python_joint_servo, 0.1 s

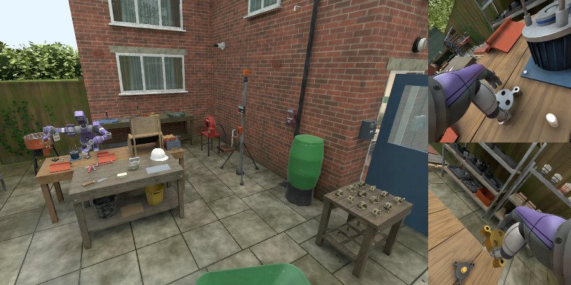R joints 157 71 -108 107 64 -109 96, 489 -438 1037, 2 -5 -100, 33 -94 6, 42, tips 15 17 125, 24 76 126, 6 72 126, -10 43 56. L joints 104 36 -87 102 47 -53 45, 573 28 799, 6 -4 -100, -85 52 -7, 68, tips 15 -5 125, 24 -89 126, 6 -88 125, -10 -41 66. Torso joints 335. Base. Camera 4045 544 2097, -85 40 -34, 42 91 1
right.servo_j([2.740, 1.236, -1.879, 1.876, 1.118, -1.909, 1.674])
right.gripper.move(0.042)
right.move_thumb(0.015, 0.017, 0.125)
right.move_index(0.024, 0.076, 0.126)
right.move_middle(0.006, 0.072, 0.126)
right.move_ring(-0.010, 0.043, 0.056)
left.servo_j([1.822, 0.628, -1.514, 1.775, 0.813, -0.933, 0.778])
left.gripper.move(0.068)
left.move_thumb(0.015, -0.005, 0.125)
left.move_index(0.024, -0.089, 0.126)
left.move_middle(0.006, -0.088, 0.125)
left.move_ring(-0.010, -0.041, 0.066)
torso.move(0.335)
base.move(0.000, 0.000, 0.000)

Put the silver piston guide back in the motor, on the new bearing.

right.servo_j([2.743, 1.235, -1.877, 1.875, 1.121, -1.914, 1.672])
right.gripper.move(0.027)
right.move_thumb(0.016, 0.041, 0.120)
right.move_index(0.022, 0.064, 0.124)
right.move_middle(0.006, 0.060, 0.122)
left.servo_j([1.793, 0.624, -1.519, 1.761, 0.782, -0.912, 0.783])
left.gripper.move(0.066)
left.move_thumb(0.015, -0.007, 0.125)
left.move_index(0.024, -0.088, 0.126)
left.move_middle(0.006, -0.085, 0.125)
